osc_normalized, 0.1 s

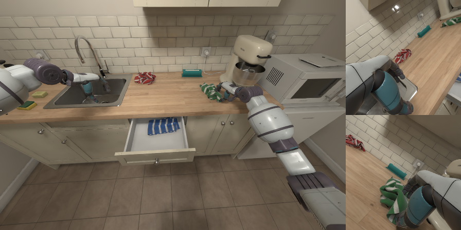R 873 -413 947, 46 7 -89, 88 12 46, 59, tips 21 21 153, 30 100 155, 6 100 155. L 794 363 1056, 16 -6 -98, -90 41 -17, 72, tips 22 -12 154, 30 -104 155, 6 -104 155. Base. Head -5 45. Camera 196 -6 1448, 70 -6 -71, -9 -100 0

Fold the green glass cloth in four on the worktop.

[-0.044, -0.004, -0.002, 0.000, 0.000, 0.000, -0.15, 0.001, -0.010, 0.004, 0.000, 0.000, 0.000, 0.000, 0.000, 0.000, 0.000, 0.000, 0.000, 0.000, 0.000, 0.000, -0.20, 0.000, 0.000, 0.000, 0.000, 0.000, 0.000, 0.000, 0.000, 0.000, 0.000, 0.000, 0.000, 0.000, 0.000]
